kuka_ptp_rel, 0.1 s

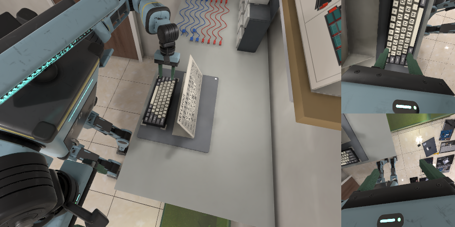R joints 19 136 37 119 141 -86 46, 343 -262 335, 0 0 -100, 0 -100 0, 110. L joints 137 83 -113 130 102 -75 -47, 365 320 93, 1 -29 -96, -100 1 -1, 49. Torso joints 413. Base. Camera 530 -233 770, -12 46 -88, 97 24 -1

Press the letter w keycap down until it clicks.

R: PTP_REL {A1 -0.11, A2 -0.02, A3 -0.06, A4 0.06, A5 -0.07, A6 0.10, A7 0.00}
L: PTP_REL {A1 2.65, A2 -1.28, A3 0.44, A4 1.26, A5 -0.57, A6 -5.12, A7 3.08}
L: GRIP(81.7)
